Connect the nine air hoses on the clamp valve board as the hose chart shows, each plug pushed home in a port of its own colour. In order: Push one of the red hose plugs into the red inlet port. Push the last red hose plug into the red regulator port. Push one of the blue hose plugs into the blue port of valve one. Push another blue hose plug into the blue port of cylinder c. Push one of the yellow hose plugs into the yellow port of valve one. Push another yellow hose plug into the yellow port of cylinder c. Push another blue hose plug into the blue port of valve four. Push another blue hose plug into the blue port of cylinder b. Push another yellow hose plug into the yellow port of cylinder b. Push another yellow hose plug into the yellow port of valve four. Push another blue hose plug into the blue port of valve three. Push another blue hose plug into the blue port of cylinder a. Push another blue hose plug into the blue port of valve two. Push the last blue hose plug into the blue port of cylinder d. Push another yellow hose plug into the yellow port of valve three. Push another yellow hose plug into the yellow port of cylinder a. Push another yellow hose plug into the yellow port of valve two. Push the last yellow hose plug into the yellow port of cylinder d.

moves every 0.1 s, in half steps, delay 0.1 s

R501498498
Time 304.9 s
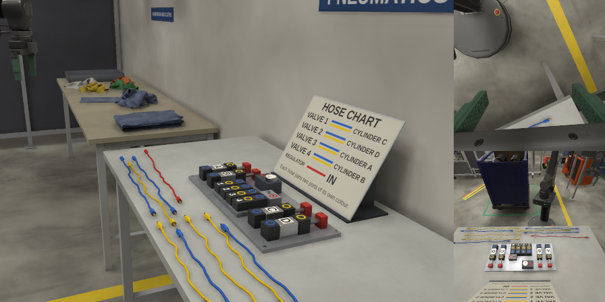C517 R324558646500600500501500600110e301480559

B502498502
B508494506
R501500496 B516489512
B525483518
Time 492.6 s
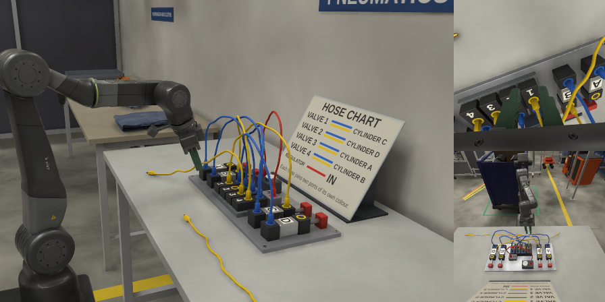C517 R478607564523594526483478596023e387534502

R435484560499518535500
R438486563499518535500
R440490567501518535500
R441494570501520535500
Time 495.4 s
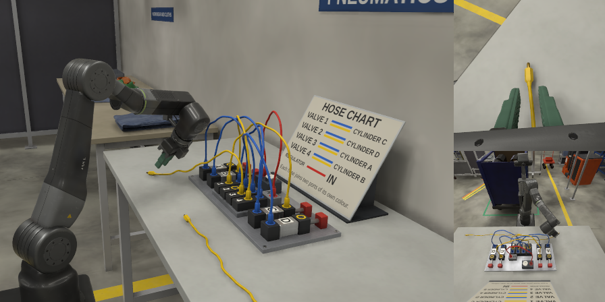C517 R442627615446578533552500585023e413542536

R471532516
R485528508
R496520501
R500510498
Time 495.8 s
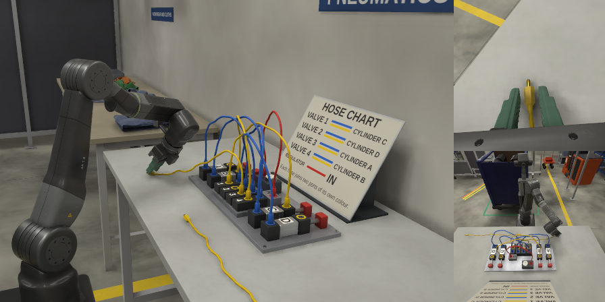C517 R437634618447578534553499585023e412543539

hold
hold
hold
R500498498500500500476
hold
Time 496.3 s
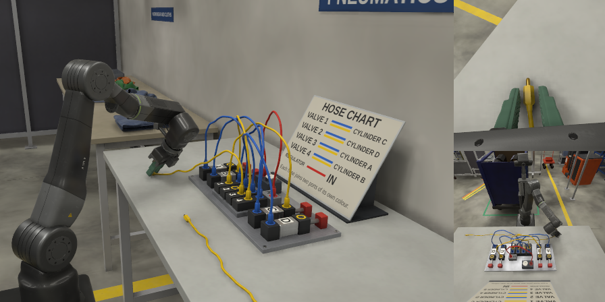C517 R437635618447578534553499585023e413543539

hold
hold
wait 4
R504478499497500495500
R510458499492500485500
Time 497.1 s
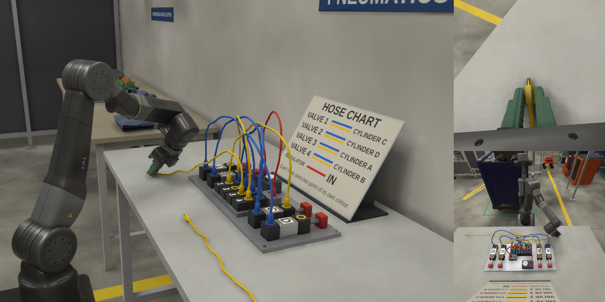C517 R437635618447578533553500585013e412542538

R525448502488498476500
R540452504482498469500
R553460507481498466500
R560470508481498466500
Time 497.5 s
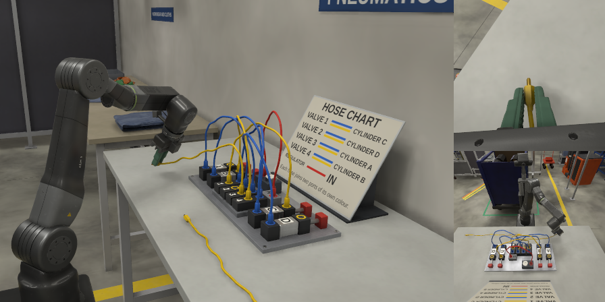C517 R444624619463590524552499585013e409542538

R565478506481498466500
R565484506481498466500
R565488506481498466500
R567490506481498466500
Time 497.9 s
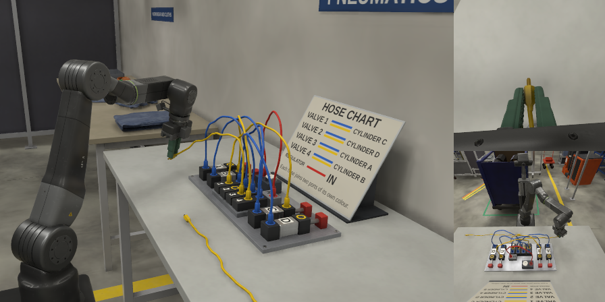C517 R459620621487599510550498587013e410544545

R569490503481498466500
R568490499481498466500
R567490497481498466500
R567492495481496466500
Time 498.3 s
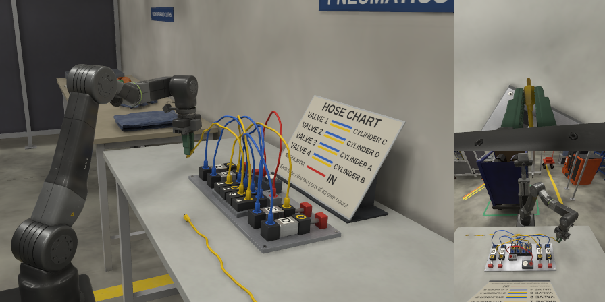C517 R474618622512599495548498588013e412549552

R566492494481496464500
R567488489482498463500
R566488483483498465500
R564488476481498466500
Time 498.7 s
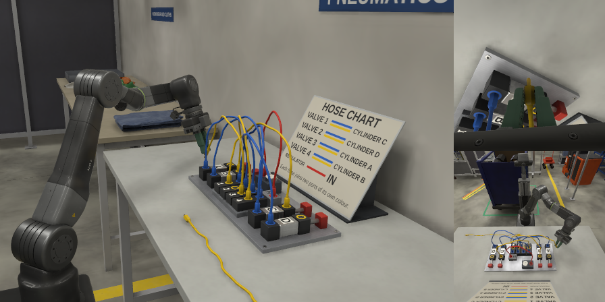C517 R489616621538591482546498589013e414552557

R561492472481498466500
R558498469481498466500
R547504474485498473500
R532510481491498482500
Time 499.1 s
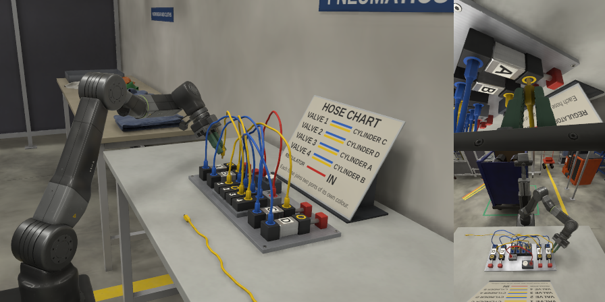C517 R502615615559575471545500590013e417554559

R515508488496498491500
R504502493
hold
hold
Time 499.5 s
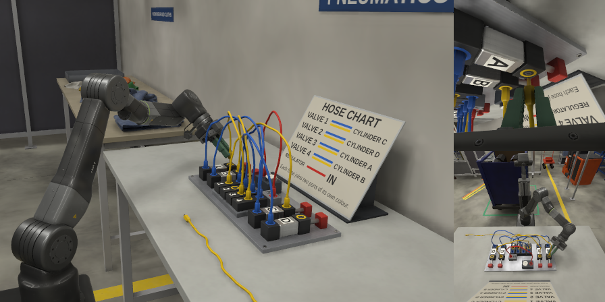C517 R505617614564571469544500590013e417554559

R500504498
R500508498498500500500
R500514498
R499516496
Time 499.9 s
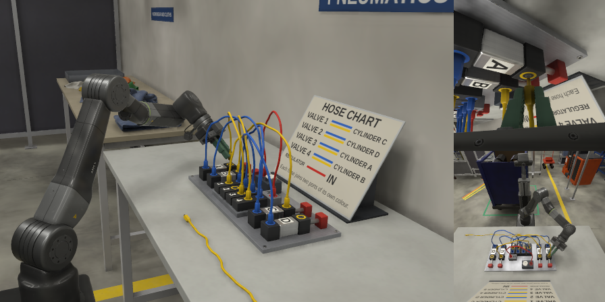C517 R505619614563571468544501590013e418555560

R499516496
R499516496
R499520496
R499522496
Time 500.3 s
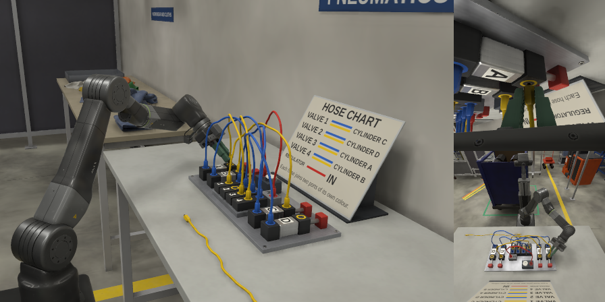C517 R505621614564570469543500590013e418555560

R500520498
hold
hold
R499504496
R499498496
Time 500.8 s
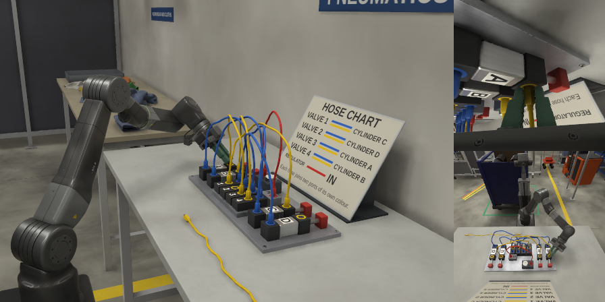C517 R505622614564570469543500590013e418555561

R499496496
hold
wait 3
R497494497
hold
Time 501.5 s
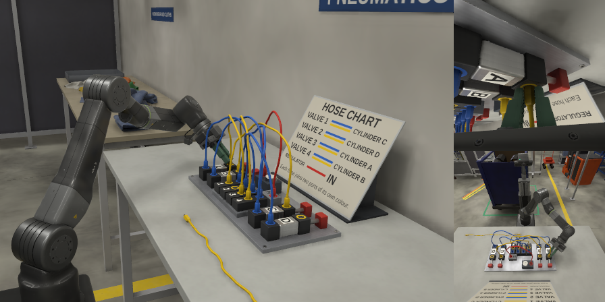C517 R505622614563571469543501590013e418555560

hold
R497494497500502500514
R497494497500502500511
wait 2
R500498498
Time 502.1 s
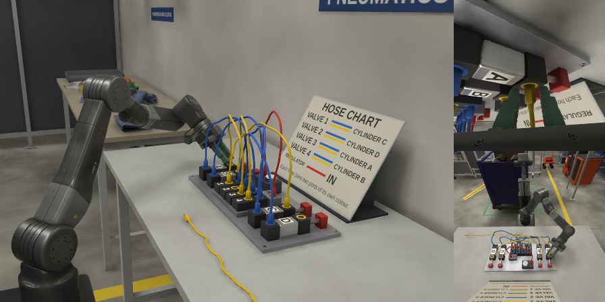C517 R505621614563571469544501590024e418555560

hold
R492492502500500502500
R475480508503502503500
R458466515511504510500
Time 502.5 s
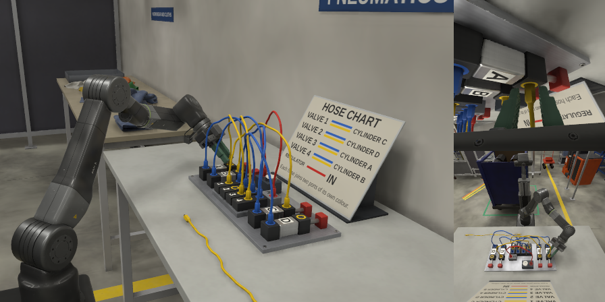C517 R504620614562572468544501590024e417555560

R444458522519508518500
R431454521522510521500
R421454514524512523500
R418458492525512525500
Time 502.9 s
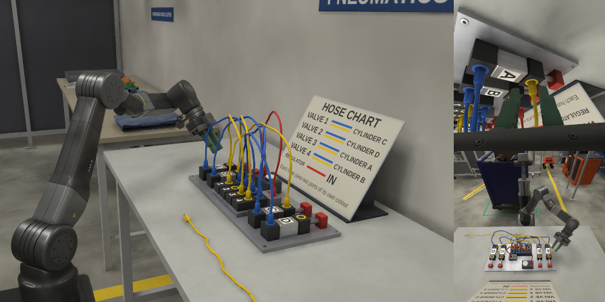C517 R491611619551583476550495586024e411550556

R423470464525512525500
R434484436524512523500
R454494417524512523500
R474502405523510525500
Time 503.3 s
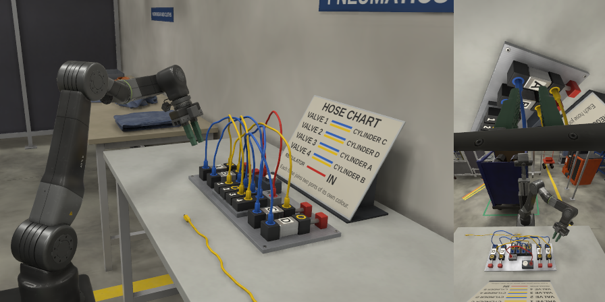C517 R475606610534593488559489580024e404541538

R485506401523510525500
R491506399524512523500
R497504400524512523500
R502506401523512525500
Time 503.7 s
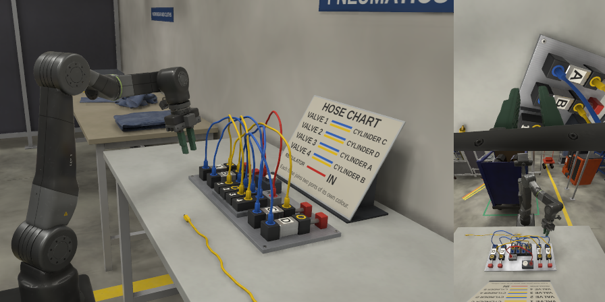C517 R473608588516599504568486572024e399535519

R506508402523510525500
R506508402522510523500
R508508399522512523500
R508508401522512523500
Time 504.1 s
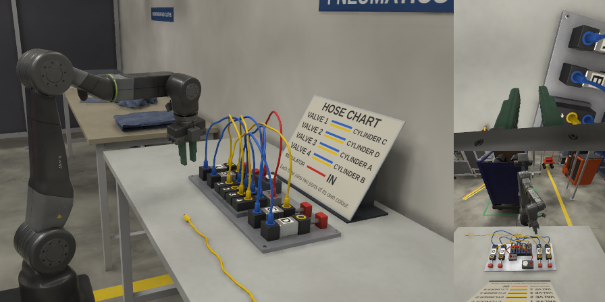C517 R474610567499598522576487564024e395534509

R510512402522512523500
R510514402522510523500
R513516404522510523500
R513522406522512523500
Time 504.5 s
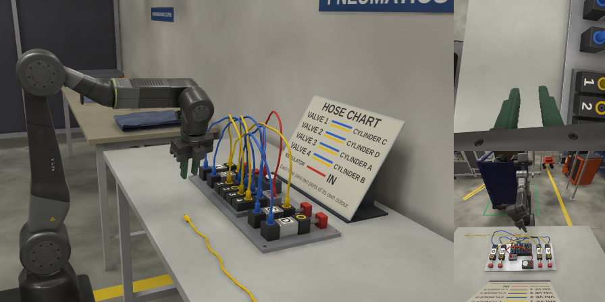C517 R476612545485590540583490555024e398534506

R513528406522512523500
R511532415522510523500
R509536430522510523500
R506538451519508518500
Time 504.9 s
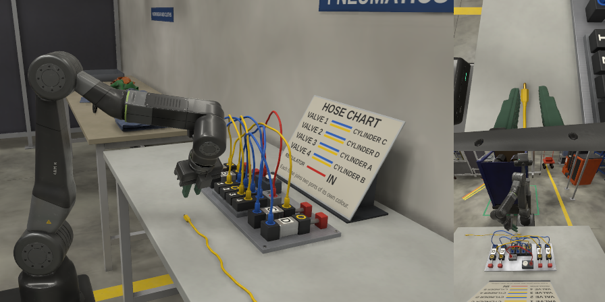C517 R479619526474578557589496546024e411536503

R503538470511506512500
R501528487506504507500
hold
R498502500
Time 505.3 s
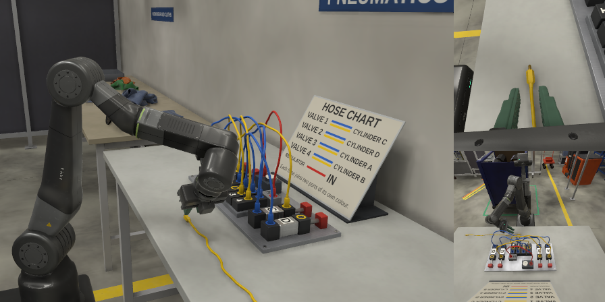C517 R481626520470570565591500542024e418538501

hold
hold
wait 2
R499502502
R499502504
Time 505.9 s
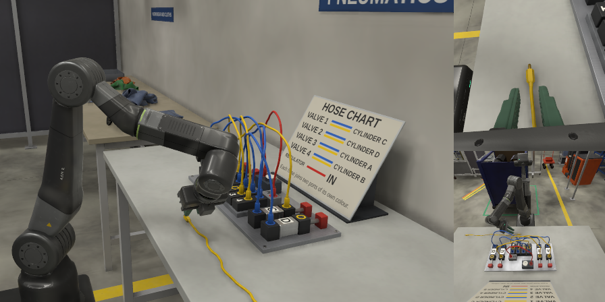C517 R480626520470571564591500542024e418538501

hold
hold
R486510528498500499500
R477524555496498499500
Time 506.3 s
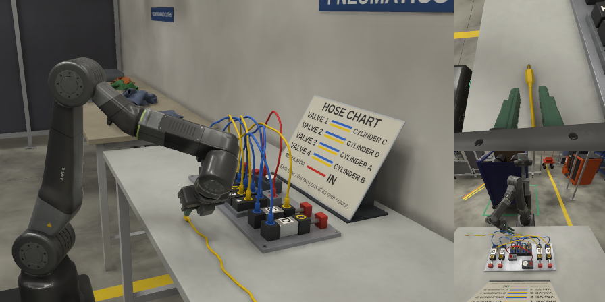C517 R480627523471571564591500542024e418538502

R476530551
R485532531
R491530515
R497526505
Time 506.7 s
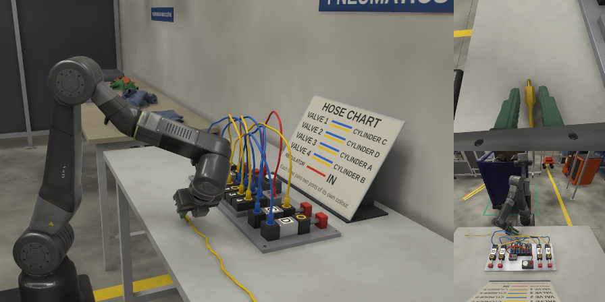C517 R476634531470572563590500543024e418538504

R498514500
hold
hold
R498502500500500500476
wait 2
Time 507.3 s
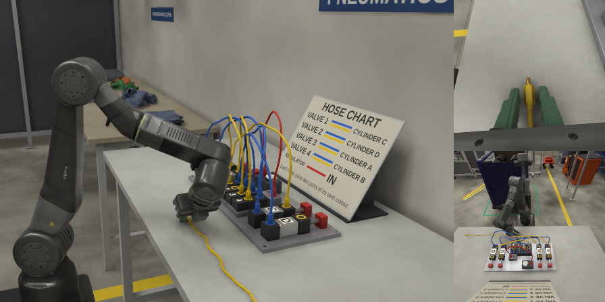C517 R476636531470572563590500543024e419538504

hold
hold
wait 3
R498482500496496493500
R496464501494490485500
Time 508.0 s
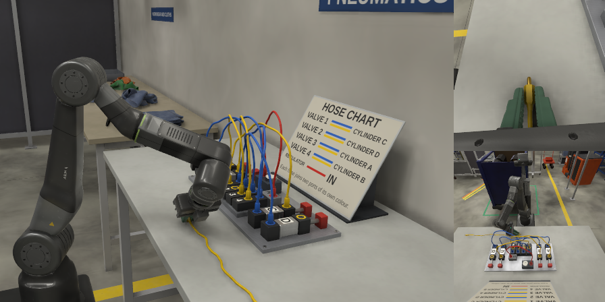C517 R476636531470572563590500543014e417538504

R495454503490484478500
R495454503489480474500
R493456504489478472500
R493456504488476470500
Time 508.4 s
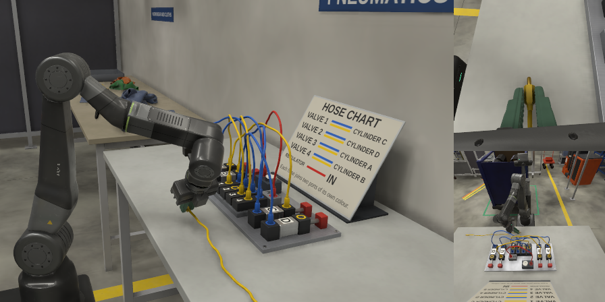C517 R475626531476581554583488555014e405535505

R493456506488476470500
R492456508488478470500
R495458512488478470500
R500460516488478470500
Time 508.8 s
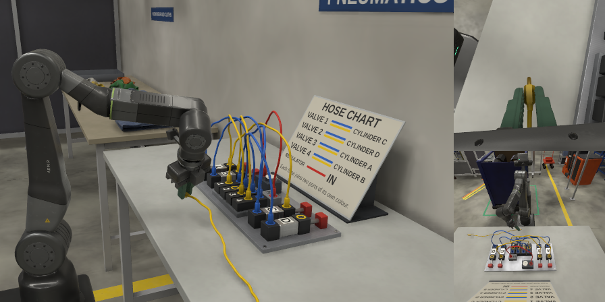C517 R474616533487589543568476570014e392534504

R508466523489478472500
R513472526489478472500
R521478528490478469500
R526484529490478469500
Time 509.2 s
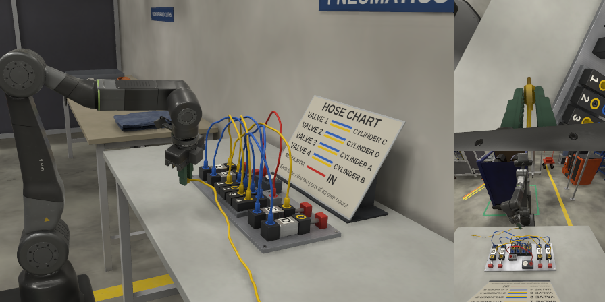C517 R476609538501594534548470582014e386534502

R530490530488478470500
R532494529488478470500
R534498527488478470500
R534500527490478469500
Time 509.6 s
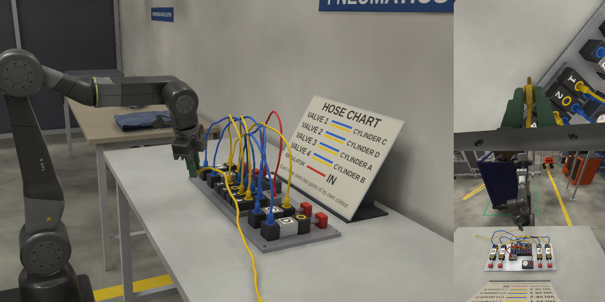C517 R483607544518595527526469591014e386534502

R535502526490476469500
R535502524488476470500
R534504522488478470500
R534506522488478470500
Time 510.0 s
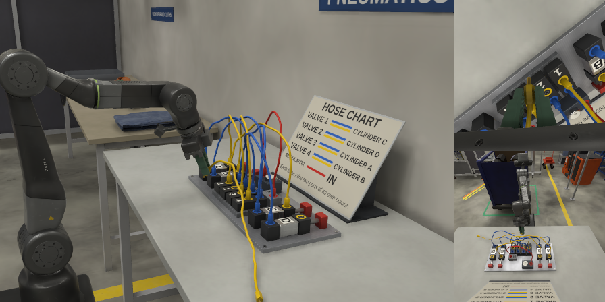C517 R491608550534591524503474596014e387534503

R534508522490478469500
R534512522490478469500
R534512522488478470500
R534514520488478470500
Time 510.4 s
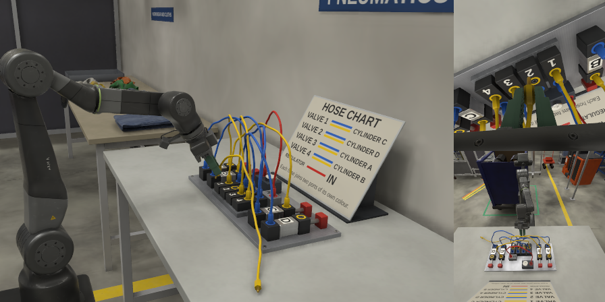C517 R499610555550583524481484597014e390534505

R534516518488478470500
R535518516490478469500
R533520514492482475500
R526518512493488481500
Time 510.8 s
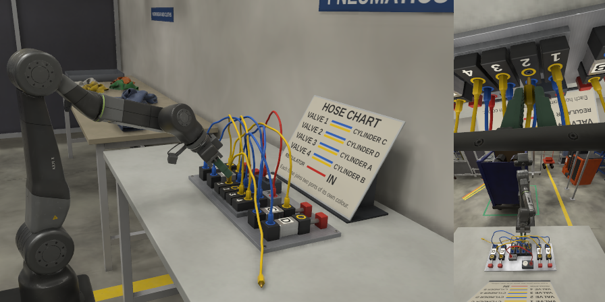C517 R506614559563573527463498593014e394534508

R515512509498494490500
hold
hold
R500498498
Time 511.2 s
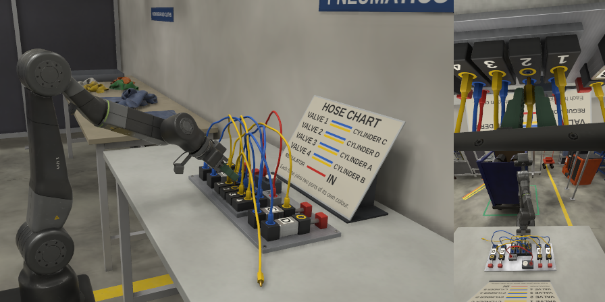C517 R509616561566569528460502591014e396534509

hold
hold
R500504498
R500510498500498498500
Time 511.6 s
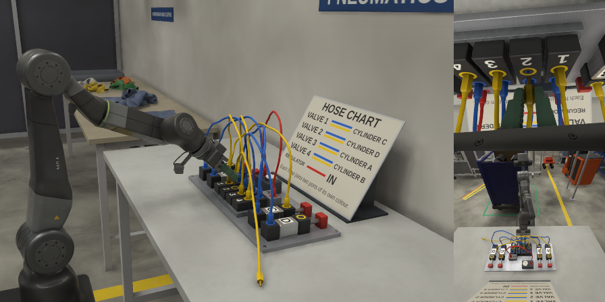C517 R509616561566569528460502591014e396534509

R500514498
R500516500500500500500
R500518500
R500520498
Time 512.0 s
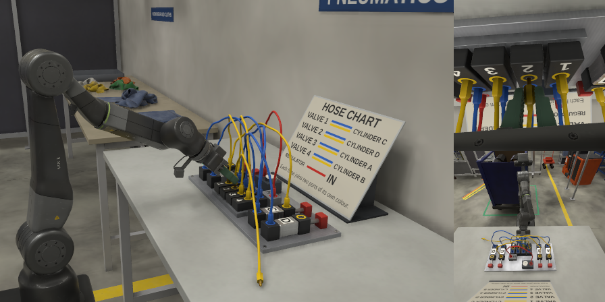C517 R509620560567569528459502591014e398534510

R500522498
R500524498
R500522498
hold
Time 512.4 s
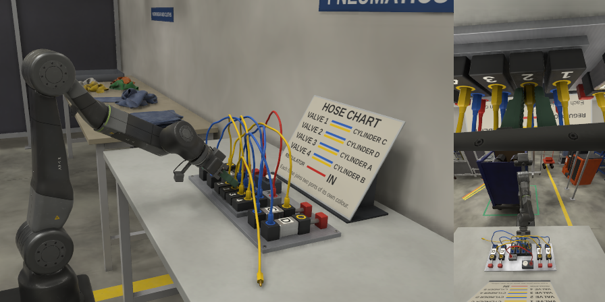C517 R509622560567568529459502591014e399534511

hold
R500506498
R500498498
R500496498
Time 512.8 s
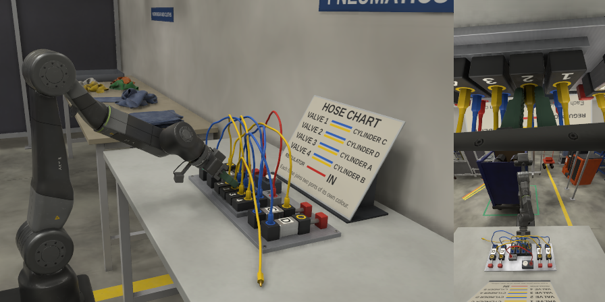C517 R509622560567568529459502591014e399535511

hold
hold
hold
hold
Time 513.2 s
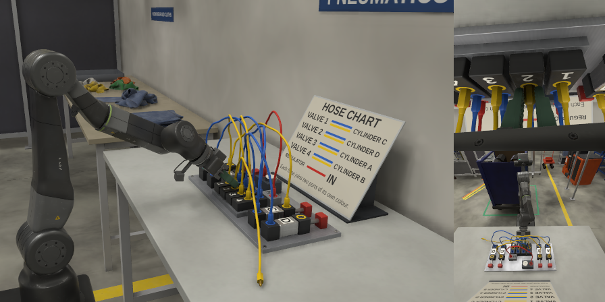C517 R509622560566569528459502591014e399535511

R500496498500500500515
R500496498500500500510
hold
hold
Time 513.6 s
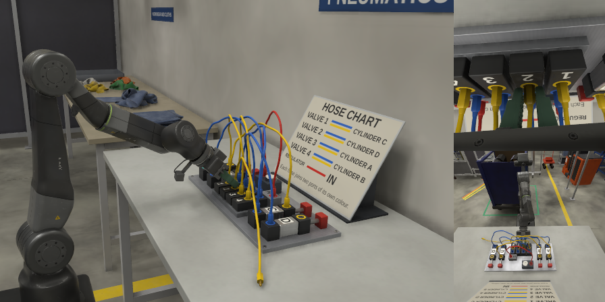C517 R509621560566569528459502591026e399534511

hold
hold
R493496498498500500500
R479484491495496503500
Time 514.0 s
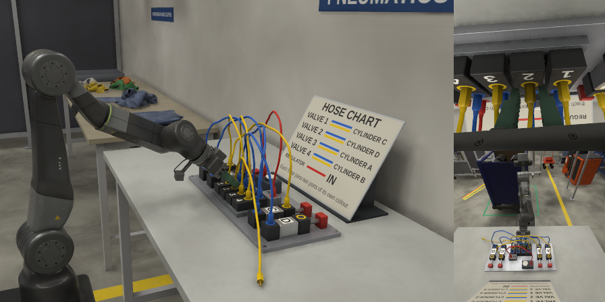C517 R509621560566570528459503591024e398534510

R467474475489492507500
R467470453483488513500
R471474435475482517500
R479478425474478519500
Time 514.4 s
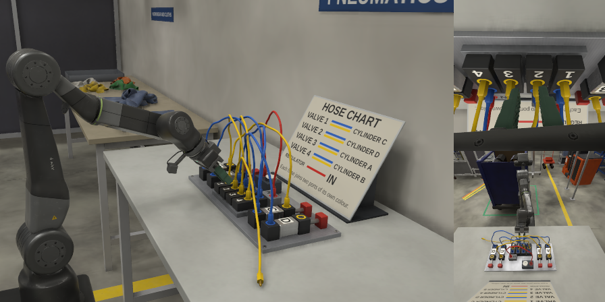C517 R502615551558578524450510586024e390534505

R486482421474480519500
R490486420474480519500
R494488419472480519500
R497488416472480519500
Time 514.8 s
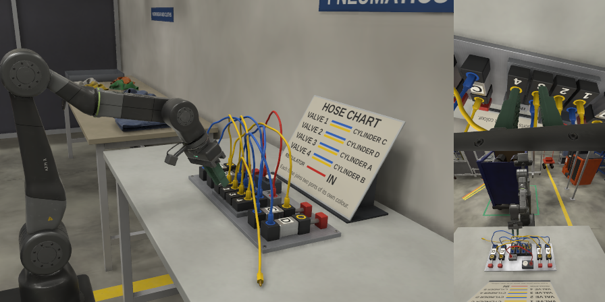C517 R500612534543589516435518574024e389534504

R501490415472480519500
R506492416472480519500
R512494417472480519500
R516494418472480519500
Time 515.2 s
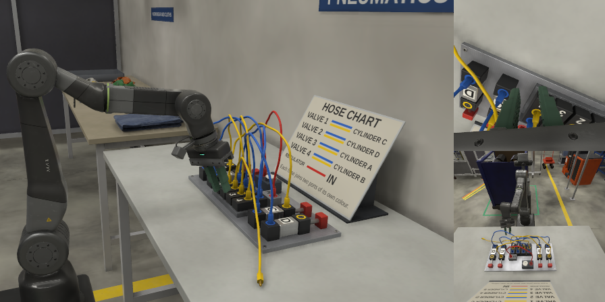C517 R501610515528596503422521558024e395534505

R518496417472482519500
R521500418472482519500
R526502421472480519500
R532504422471480518500
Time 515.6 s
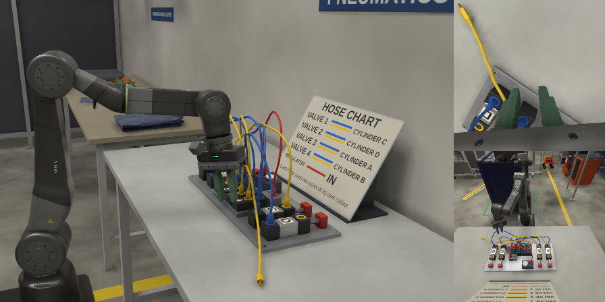C517 R506610498514598486411519541024e407535507

R534506423471480518500
R537510427471480518500
R540516430471480518500
R541524434473480517500
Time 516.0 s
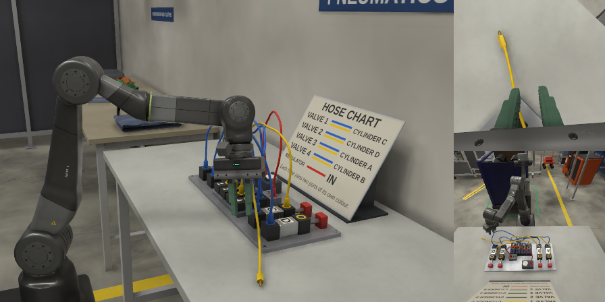C517 R514612482505595468404513524024e421539507

R539534441473480517500
R533542452471480518500
R524546465475482517500
R512544481482488511500
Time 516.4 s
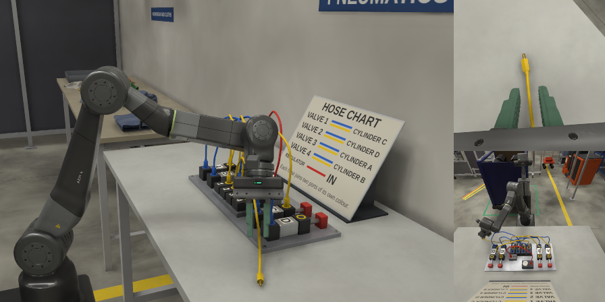C517 R522621471498587451400502507024e435545507

R504532491491492504500
R500514498496496501500
hold
hold
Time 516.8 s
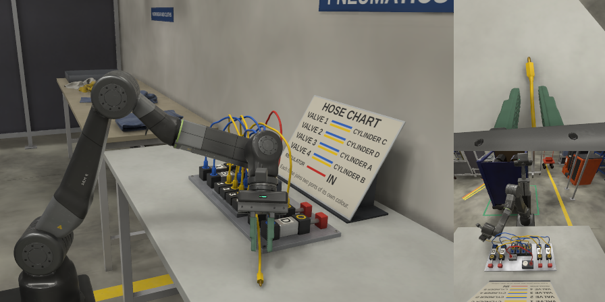C517 R523626470498585447400500504024e438546508

R494510468490496501500
R491522440484492500500
R491530447487494499500
R494532467
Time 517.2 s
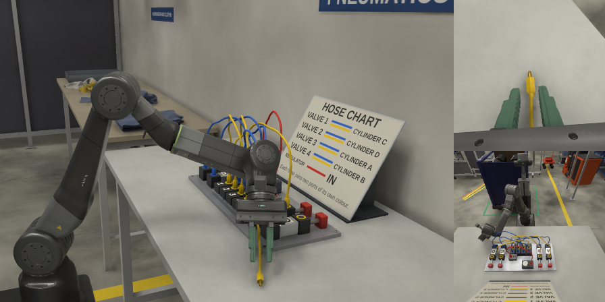C517 R522630461500580440400500500024e439546505

R498528484
R499520496
R498510500
hold
